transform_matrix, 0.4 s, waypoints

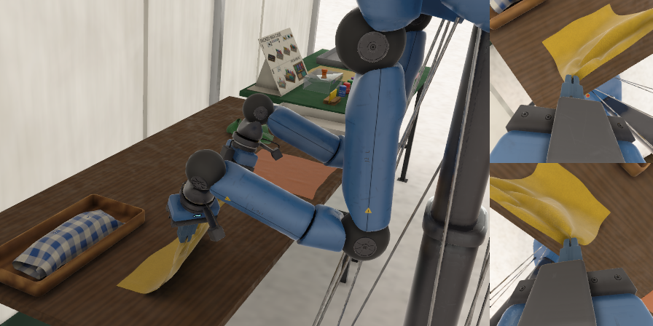R 412 -15 990, 22 22 -95, 70 -72 0, 2. L 406 215 990, 34 -32 -88, -69 -72 0, 2. Base. Camera -83 1185 1632, 32 -86 -40, -92 -38 7
right matrix: 0.680 0.699 0.221 0.412 0.665 -0.715 0.215 -0.015 0.308 0.000 -0.951 0.990; gripper: 0.002
left matrix: 0.639 -0.692 0.336 0.406 -0.612 -0.722 -0.323 0.215 0.466 0.000 -0.885 0.990; gripper: 0.002
base: 0.000 0.000 0.000

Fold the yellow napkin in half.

right matrix: 0.546 0.786 0.292 0.451 0.749 -0.614 0.251 -0.040 0.376 0.081 -0.923 1.049
left matrix: 0.708 -0.580 0.403 0.408 -0.511 -0.815 -0.274 0.187 0.488 -0.012 -0.873 1.049; gripper: 0.003
